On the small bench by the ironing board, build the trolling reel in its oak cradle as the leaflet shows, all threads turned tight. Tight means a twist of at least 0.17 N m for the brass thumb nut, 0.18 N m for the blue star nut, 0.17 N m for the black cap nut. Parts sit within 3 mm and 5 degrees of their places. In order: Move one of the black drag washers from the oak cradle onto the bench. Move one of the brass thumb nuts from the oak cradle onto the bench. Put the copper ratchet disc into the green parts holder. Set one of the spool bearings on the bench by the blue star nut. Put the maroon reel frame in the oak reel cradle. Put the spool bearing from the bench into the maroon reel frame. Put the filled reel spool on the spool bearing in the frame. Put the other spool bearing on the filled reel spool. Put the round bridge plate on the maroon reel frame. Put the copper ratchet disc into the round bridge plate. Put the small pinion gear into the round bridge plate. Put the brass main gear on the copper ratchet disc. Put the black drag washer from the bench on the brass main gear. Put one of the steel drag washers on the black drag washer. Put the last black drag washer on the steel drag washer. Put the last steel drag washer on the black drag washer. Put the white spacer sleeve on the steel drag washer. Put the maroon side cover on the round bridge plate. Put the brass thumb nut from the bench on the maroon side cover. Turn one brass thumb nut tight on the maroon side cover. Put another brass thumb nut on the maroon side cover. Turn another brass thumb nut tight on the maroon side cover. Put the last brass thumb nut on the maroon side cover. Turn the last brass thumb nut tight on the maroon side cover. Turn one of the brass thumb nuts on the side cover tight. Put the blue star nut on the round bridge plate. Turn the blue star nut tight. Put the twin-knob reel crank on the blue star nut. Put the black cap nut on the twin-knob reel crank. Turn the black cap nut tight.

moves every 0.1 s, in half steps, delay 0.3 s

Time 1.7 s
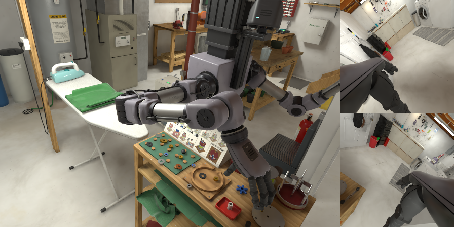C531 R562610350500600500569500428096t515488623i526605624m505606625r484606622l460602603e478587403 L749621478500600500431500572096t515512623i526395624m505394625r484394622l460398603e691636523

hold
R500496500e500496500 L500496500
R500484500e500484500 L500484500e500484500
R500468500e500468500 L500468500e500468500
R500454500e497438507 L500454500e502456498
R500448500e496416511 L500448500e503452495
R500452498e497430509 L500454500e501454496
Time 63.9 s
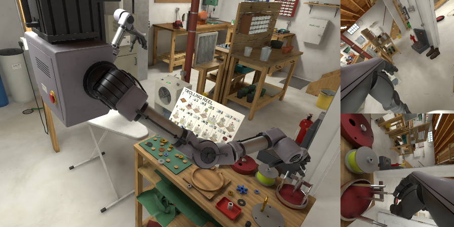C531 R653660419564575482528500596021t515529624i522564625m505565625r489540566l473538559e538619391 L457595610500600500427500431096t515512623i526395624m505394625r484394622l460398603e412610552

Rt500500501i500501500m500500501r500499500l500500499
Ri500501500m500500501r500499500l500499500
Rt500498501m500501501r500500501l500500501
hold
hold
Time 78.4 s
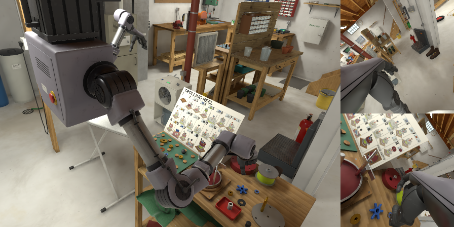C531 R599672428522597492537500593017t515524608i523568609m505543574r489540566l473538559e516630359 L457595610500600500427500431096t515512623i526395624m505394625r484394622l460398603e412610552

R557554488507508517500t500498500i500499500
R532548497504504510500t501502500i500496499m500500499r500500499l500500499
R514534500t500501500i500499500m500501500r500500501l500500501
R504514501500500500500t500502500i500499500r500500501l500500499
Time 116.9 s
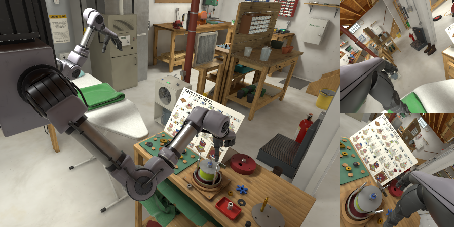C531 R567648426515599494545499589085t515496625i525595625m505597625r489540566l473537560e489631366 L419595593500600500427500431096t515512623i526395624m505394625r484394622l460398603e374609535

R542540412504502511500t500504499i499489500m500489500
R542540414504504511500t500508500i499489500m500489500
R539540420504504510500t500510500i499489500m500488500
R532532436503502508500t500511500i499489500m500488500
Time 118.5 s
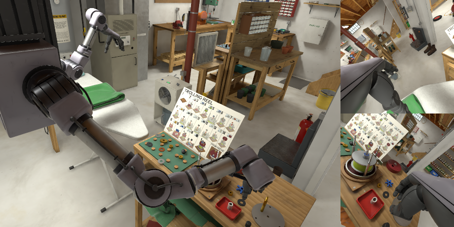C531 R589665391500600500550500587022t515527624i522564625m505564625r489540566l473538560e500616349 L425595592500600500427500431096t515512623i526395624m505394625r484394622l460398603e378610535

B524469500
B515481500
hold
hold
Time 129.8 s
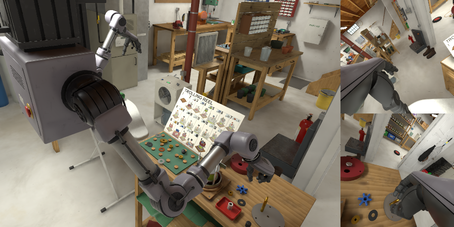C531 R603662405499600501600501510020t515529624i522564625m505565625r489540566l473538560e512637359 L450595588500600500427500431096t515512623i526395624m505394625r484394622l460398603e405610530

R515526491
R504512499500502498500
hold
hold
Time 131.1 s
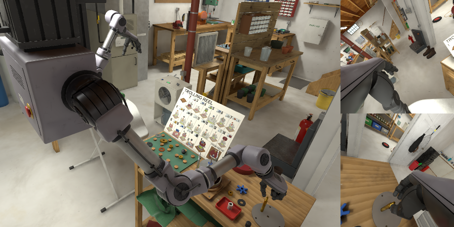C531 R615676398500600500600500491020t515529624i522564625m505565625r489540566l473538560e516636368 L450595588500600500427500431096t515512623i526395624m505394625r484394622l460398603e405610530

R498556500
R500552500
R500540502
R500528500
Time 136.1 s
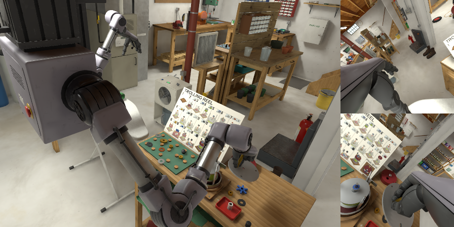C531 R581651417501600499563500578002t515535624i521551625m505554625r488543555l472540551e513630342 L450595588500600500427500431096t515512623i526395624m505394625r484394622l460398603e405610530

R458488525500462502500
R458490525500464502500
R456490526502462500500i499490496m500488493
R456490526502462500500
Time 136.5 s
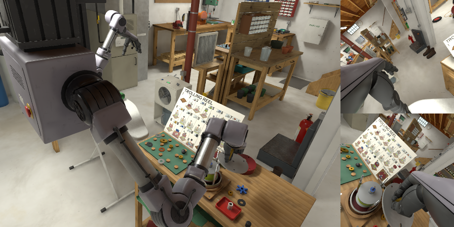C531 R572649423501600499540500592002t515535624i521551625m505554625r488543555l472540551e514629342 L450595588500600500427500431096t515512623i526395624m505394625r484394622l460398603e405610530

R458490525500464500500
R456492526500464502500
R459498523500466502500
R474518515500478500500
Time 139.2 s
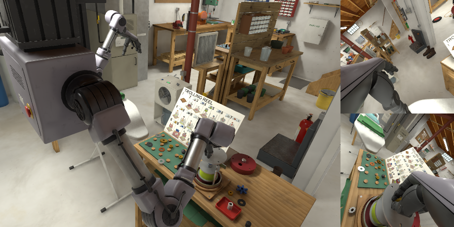C531 R555654432511599508490493599002t515535624i521551625m505554625r488543555l472540551e507636345 L450595588500600500427500431096t515512623i526395624m505394625r484394622l460398603e405610530

hold
hold
hold
R500502500502498498500
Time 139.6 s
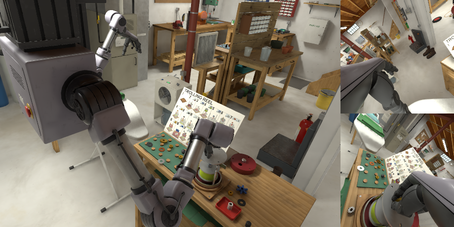C531 R555654432512599509490492599002t515535624i521551625m505554625r488543555l472540551e507635344 L450595588500600500427500431096t515512623i526395624m505394625r484394622l460398603e405610530

R498508500501498496500
R498512500
R498514500
R502516500i499491496
R500516500
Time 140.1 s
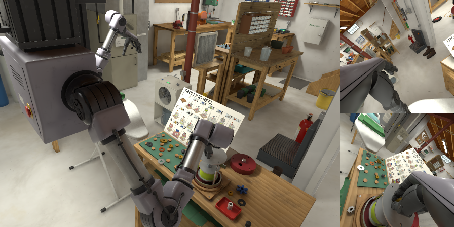C531 R555655432513599509489492599002t515535624i521551625m505554625r488543555l472540551e506636344 L450595588500600500427500431096t515512623i526395624m505394625r484394622l460398603e405610530

R500508500
hold
R500500500
hold
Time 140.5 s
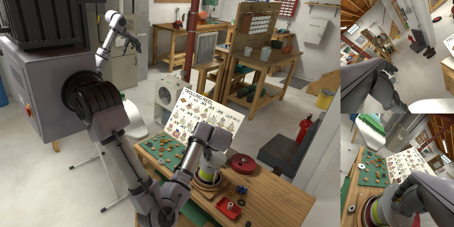C531 R555659432514599509489492599002t515535624i521551625m505554625r488543555l472540551e504637345 L450595588500600500427500431096t515512623i526395624m505394625r484394622l460398603e405610530

hold
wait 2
R500508500
R500520500500498500500
R500528500
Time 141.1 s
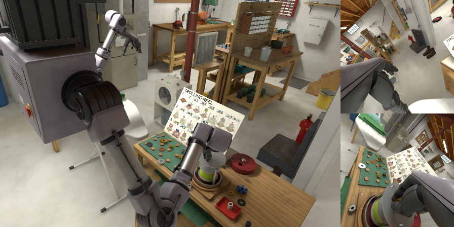C531 R555659432514599509489492599002t515535624i521551625m505554625r488543555l472540551e504638345 L450595588500600500427500431096t515512623i526395624m505394625r484394622l460398603e405610530

R500530502
R500524502
R500516500
hold
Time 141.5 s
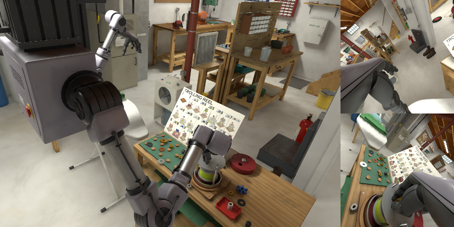C531 R555664432513599509488492599002t515535624i521551625m505554625r488543555l472540551e502639346 L450595588500600500427500431096t515512623i526395624m505394625r484394622l460398603e405610530

R500502500
hold
hold
Rt501510497i500496499m500494497
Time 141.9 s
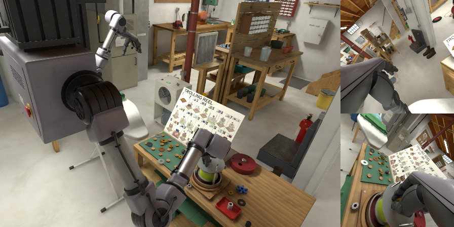C531 R555667432513599509488492599002t515535624i521551625m505554625r488543555l472540551e500641347 L450595588500600500427500431096t515512623i526395624m505394625r484394622l460398603e405610530

R500498500t500499500i500499500m500499500
Ri500501500m500501500
R500498500
R500496500t500500499i500501499m500501499
Ri500501500
Rt500496500i501506500m500505500
Rt500492501i501516501m500510500r500498504l500499504
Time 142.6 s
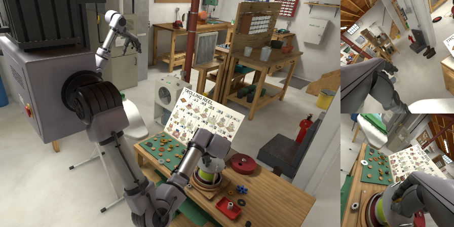C531 R555667432513599509488492599006t515533624i521552626m505556626r488543555l472540551e500641347 L450595588500600500427500431096t515512623i526395624m505394625r484394622l460398603e405610530

Ri501511500m500509500r500497506
Rt500497500m500504500r500499506l500499504
R500496500t500501500r500499506l500499504
R500476500t500503500r500499505l500499504
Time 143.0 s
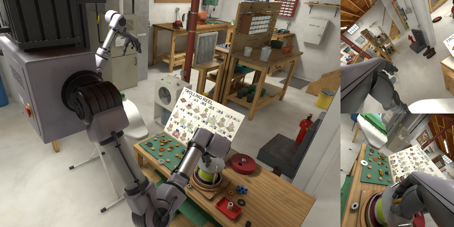C531 R555666432513599510488492599019t515528624i522562626m505562625r488542557l472539553e501640346 L450595588500600500427500431096t515512623i526395624m505394625r484394622l460398603e405610530

R500448500t500503500l500499504
R502420500
R500400500
R500390500
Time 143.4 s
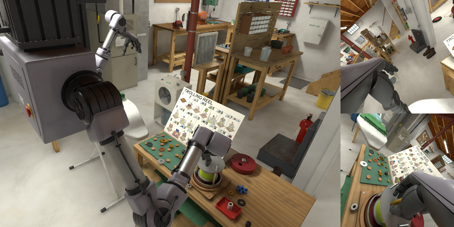C531 R554663432513599509488492599022t515528624i522565625m505564625r489540565l473538558e502640346 L450595588500600500427500431096t515512623i526395624m505394625r484394622l460398603e405610530

R500384500
R500386500
R500386500
R500386500
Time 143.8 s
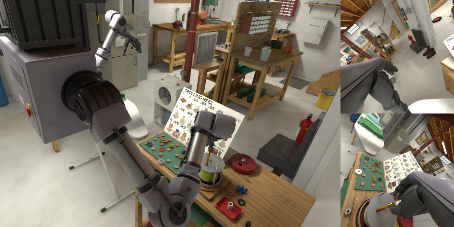C531 R555642432514599509488492599021t515529624i522565625m505564625r489540566l473538560e512630342 L450595588500600500427500431096t515512623i526395624m505394625r484394622l460398603e405610530

R502384502
R514392510498502502500
R530404521498504502500
R552462542497506505500
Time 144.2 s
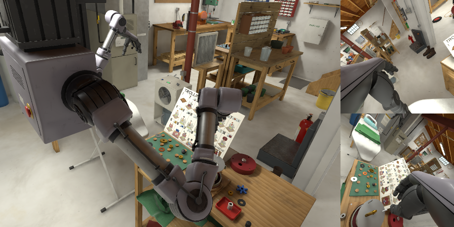C531 R554617432514599509488492599021t515529624i522565625m505564625r489540566l473538560e524617341 L450595588500600500427500431096t515512623i526395624m505394625r484394622l460398603e405610530

R566522556495510509500
R557568563496512511500
R538590556493514509500
R497602543493516507500
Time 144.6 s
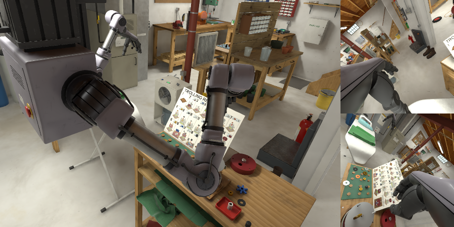C531 R562603438511599508492493599020t515529624i522565625m505564625r489540566l473538560e532616361 L450595588500600500427500431096t515512623i526395624m505394625r484394622l460398603e405610530

R458598529495516507500
R430592516495514507500
R420584510497512507500
R430588506497508507500
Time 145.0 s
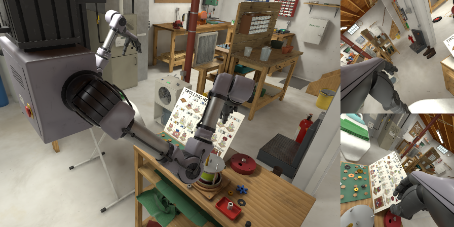C531 R566621448504600503503496600020t515529624i522565625m505564625r489540566l473538560e525627382 L450595588500600500427500431096t515512623i526395624m505394625r484394622l460398603e405610530

R448594503499506504500
R472582501498504502500
R488566500
R500534500
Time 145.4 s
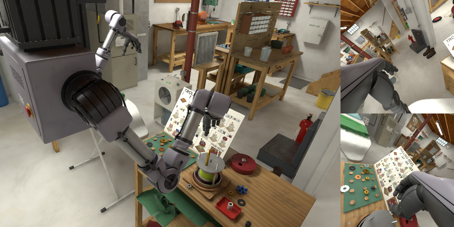C531 R551639450500600501510499599020t515529624i522565625m505564625r489540566l473538560e508642385 L450595588500600500427500431096t515512623i526395624m505394625r484394622l460398603e405610530

hold
hold
hold
R500500500 B499504500
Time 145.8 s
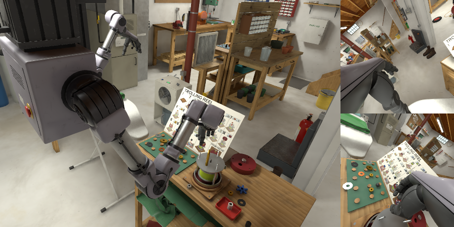C531 R549650450499600501512499599020t515529624i522565625m505564625r489540566l473538560e498647383 L450595588500600500427500431096t515512623i526395624m505394625r484394622l460398603e405610530

B497513500
B495527500
B492541500
B490553500
B488559500
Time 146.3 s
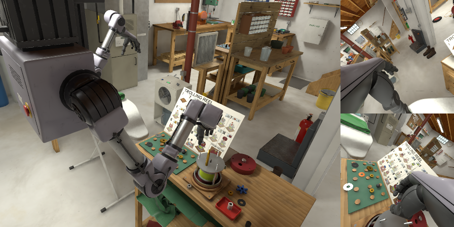C531 R546650451499600501512499599020t515529624i522565625m505564625r489540566l473538560e496647384 L447595590500600500427500431096t515512623i526395624m505394625r484394622l460398603e403610531

B488562500
B488560500
B489556500
B491547500
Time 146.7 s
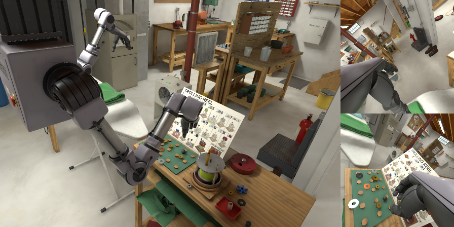C531 R528650465499600501512499599020t515529624i522565625m505564625r489540566l473538560e479647396 L429595603500600500427500431096t515512623i526395624m505394625r484394622l460398603e387610543

B493536500
B495522500
hold
hold
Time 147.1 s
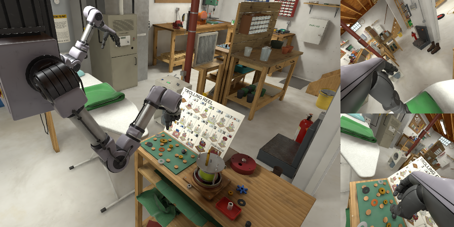C531 R509650478499600501512499599020t515529624i522565625m505564625r489540566l473538560e460647410 L410595616500600500427500431096t515512623i526395624m505394625r484394622l460398603e367610557

hold
hold
hold
R499522506
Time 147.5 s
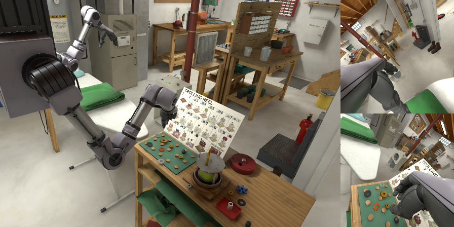C531 R507650479499600501512499599020t515529624i522565625m505564625r489540566l473538560e455647413 L408595618500600500427500431096t515512623i526395624m505394625r484394622l460398603e362610560

R496548513
R493578519
R494594523
R492602526
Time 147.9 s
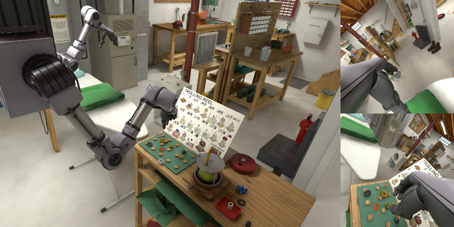C531 R507653480499600501512499599020t515529624i522565625m505564625r489540566l473538560e455648413 L408595618500600500427500431096t515512623i526395624m505394625r484394622l460398603e363610560

R492600526
R495582519
R498560511
R501532504
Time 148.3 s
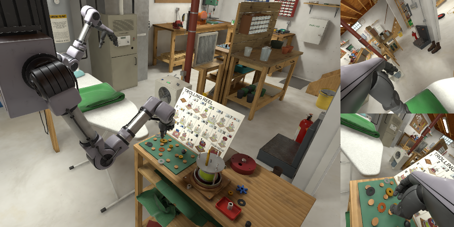C531 R505673485499600501511500599020t515529624i522565625m505564625r489540566l473538560e445651416 L407595618500600500427500431096t515512623i526395624m505394625r484394622l460398603e363610560

hold
R500500500
hold
hold
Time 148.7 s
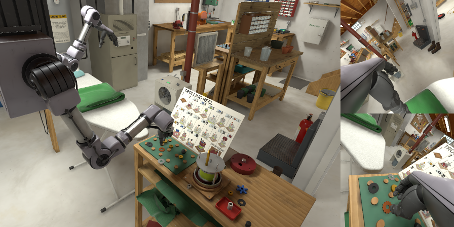C531 R505683487499600501511500599020t515529624i522565625m505564625r489540566l473538560e441652418 L407595618500600500427500431096t515512623i526395624m505394625r484394622l460398603e363610560

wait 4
R502500500
hold
hold
hold
R502516500
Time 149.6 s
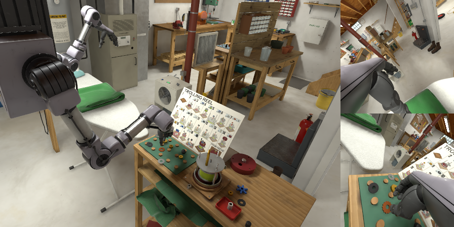C531 R505683487499600501512499599020t515529624i522565625m505564625r489540566l473538560e441652418 L407595618500600500427500431096t515512623i526395624m505394625r484394622l460398603e363610560

R502534500
R500544500500498500500
R500544502500498498500
R500538502
R498526500
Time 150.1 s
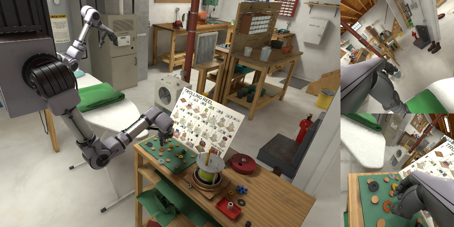C531 R505687487499600501511500599020t515529624i522565625m505564625r489540566l473538560e441652418 L407595618500600500427500431096t515512623i526395624m505394625r484394622l460398603e363610560

R500512500
hold
hold
Rt500501500i500498500m500498500
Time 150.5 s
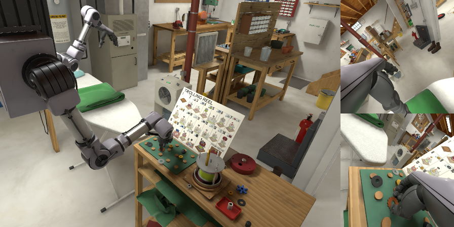C531 R505694487500600500511500599020t515529624i522565625m505564625r489540566l473538560e439652418 L407595618500600500427500431096t515512623i526395624m505394625r484394622l460398603e363610560

Rt500504500i500495500m500495500
Rm500495500
Rt500505500i499494500m500499500
Rt500500499i499494500m500500499
Ri499494500
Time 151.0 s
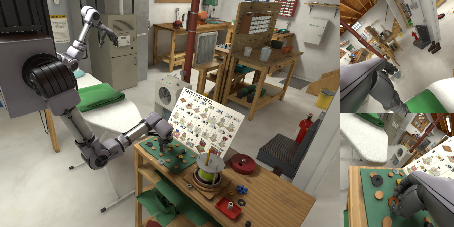C531 R505695487500600500511500599017t515530624i522562626m505563626r489540566l473538560e439652418 L407595618500600500427500431096t515512623i526395624m505394625r484394622l460398603e363610560

Rt501505499i500498499m500496499
Rt501510498i500497498m500494499r500500498l500500498
Rt501515497i500495497m500493498r500500497
Rl500500497
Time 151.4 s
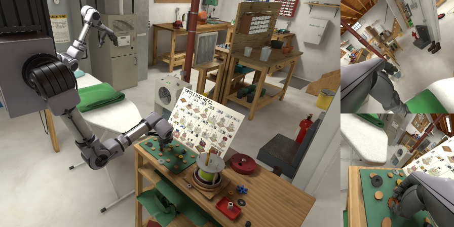C531 R505694488500600501511499599016t515529624i521558626m505562625r489540566l473538560e439652418 L407595618500600500427500431096t515512623i526395624m505394625r484394622l460398603e362610560

Rr500500497
Rr500500497l500500498
Rl500500498
Rr500500497l500500498
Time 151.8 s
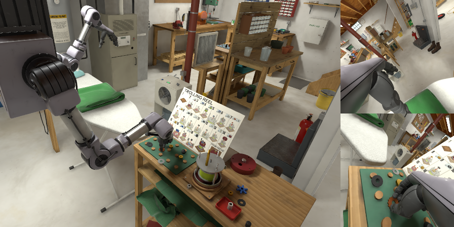C531 R505694488500600500511500599015t514530625i521559625m505562626r489540563l473538557e439652418 L407595618500600500427500431096t515512623i526395624m505394625r484394622l460398603e363610560

hold
R500500498r500501497l500501498
R500482498
R500458500
R506428497t502514496r500501499l500501498
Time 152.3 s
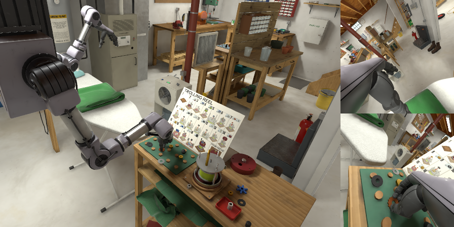C531 R505694488500600500511500599015t514530625i521559625m505562626r489540559l473538555e439652418 L407595618500600500427500431096t515512623i526395624m505394625r484394622l460398603e363610560

R512412488
R532416464
R551426445r500501499l500501499
R565438430
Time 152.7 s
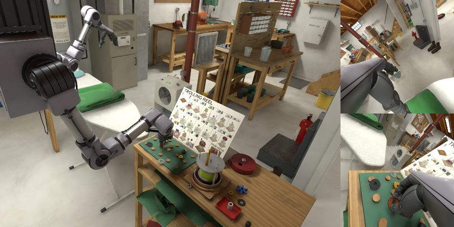C531 R505686487500600501511499599015t514530625i521559625m505562626r488541557l473539553e441652418 L407595618500600500427500431096t515512623i526395624m505394625r484394622l460398603e363610560

R568440425
R568442423
R567444428
R567444428
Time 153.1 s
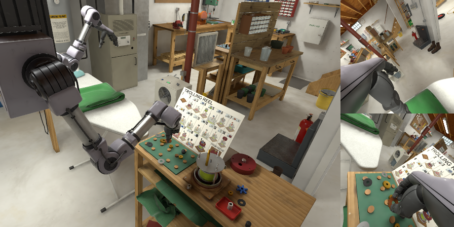C531 R514671477500600500511500599015t514530625i521559625m505562626r488542556l472540551e454648407 L407595618500600500427500431096t515512623i526395624m505394625r484394622l460398603e363609560

R568444425
R568444423
R568444425
R568442425
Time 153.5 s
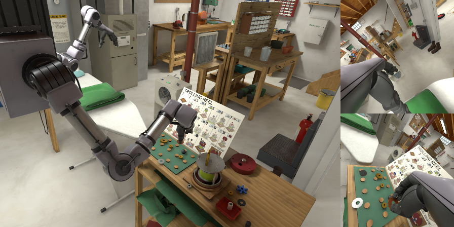C531 R528659462500600500511500599015t514530625i521559625m505562626r488543556l472540551e470636388 L407595618500600500427500431096t515512623i526395624m505394625r484394622l460398603e363609560

R567444428
R566446426500498500500
R563454430
R543490454500500500500
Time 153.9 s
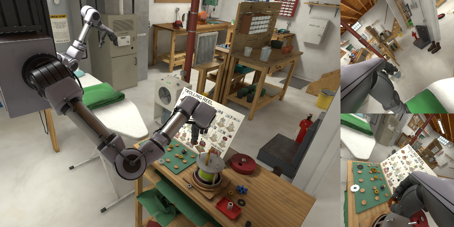C531 R543647446500600500510500599015t514530625i521559625m505562626r488543556l472540551e481620374 L408595618500600500427500431096t515512623i526395624m505394625r484394622l460398603e363610560

R519526479
R503530495
hold
hold
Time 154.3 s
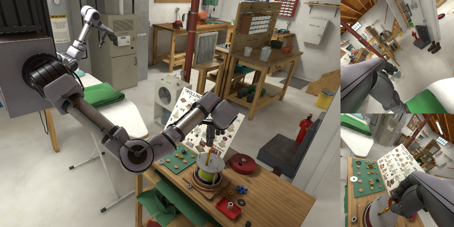C531 R555639433500600501510499600015t514530625i521559625m505562626r488543556l472540551e487610370 L408595618500600500427500431096t515512623i526395624m505394625r484394622l460398603e362610560

hold
R498502500
hold
hold
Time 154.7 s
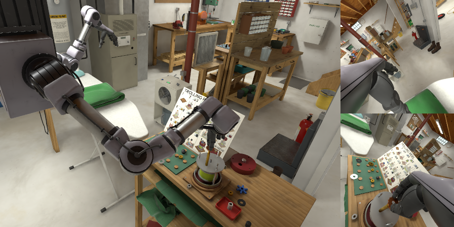C531 R556642432500600501510499600015t514530625i521559625m505562626r488543556l472540551e486611371 L407595618500600500427500431096t515512623i526395624m505394625r484394622l460398603e363610560

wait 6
R500506502498500498500
R501512504497500494500
R499520504497500496500
R498526502
